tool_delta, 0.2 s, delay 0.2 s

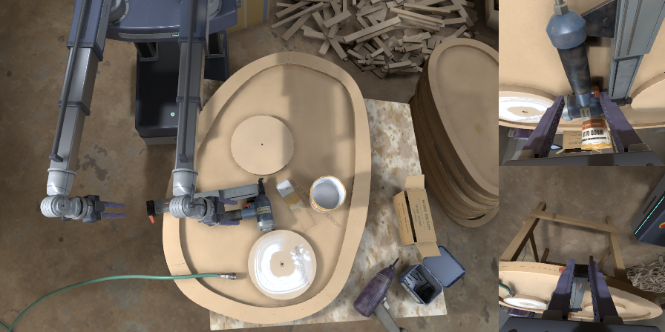R -433 1356 238, 53 85 9, -17 0 98, 21. L -49 1345 230, 59 80 6, -10 0 100, 57. Camera 1432, 0 96 28, 100 0 0

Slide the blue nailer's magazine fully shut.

R500500500 L500499500495500494500
